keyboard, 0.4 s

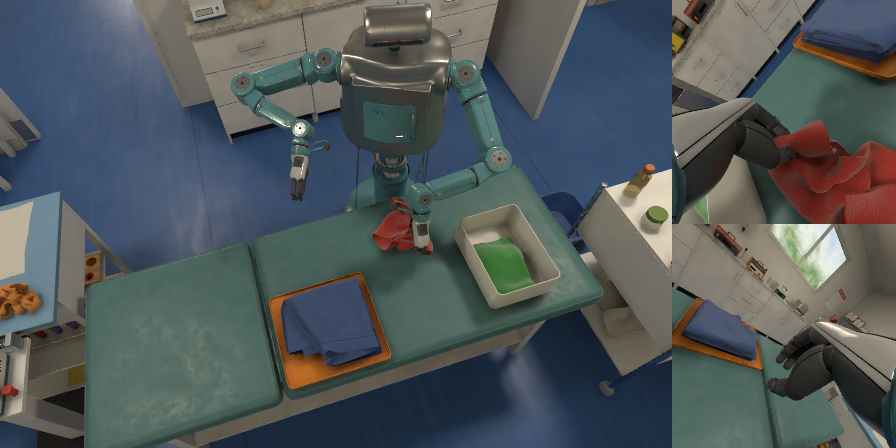R -213 1290 963, -8 92 -38, -19 -39 -90, 26, tips 15 27 124, 21 67 126, 4 68 125. L 191 1442 828, -3 98 19, -17 -19 97, 3, tips 12 -38 124, 21 -54 125, 4 -57 125. Base. Camera 2253, -6 84 54, 100 7 0

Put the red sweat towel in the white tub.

R> x1 L> r3 w2 x3 thumb 0 -1 -1 index 0 1 -1 middle 0 1 0
